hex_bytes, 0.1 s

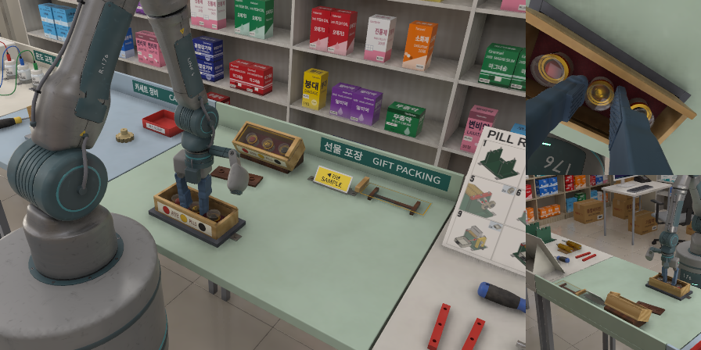R -143 682 960, 0 100 1, 94 1 -35, 33. Base. Camera 1574, 1 52 85, 100 -2 0

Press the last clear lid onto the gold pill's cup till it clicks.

7FE8087F780080080078D800800800
